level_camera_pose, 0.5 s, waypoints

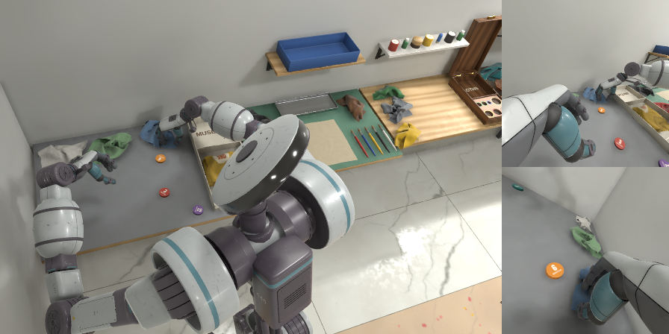R -209 1508 1299, -1 100 0, -100 -1 9, 28, tips 21 34 153, 30 83 154, 6 82 154. L -381 1330 969, 60 79 13, 21 -1 -98, 45, tips 21 -26 153, 30 -91 154, 6 -91 154. Base. Camera 1531, 8 78 61, 99 -10 0
R448877575499600500400499509028t500500500i500500500m500500500 L405833492560579513521499402045t500500500i500500500m500500500 B500500500

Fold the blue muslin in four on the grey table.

R447878575499600501400499509021t500505500i500496500m500496500
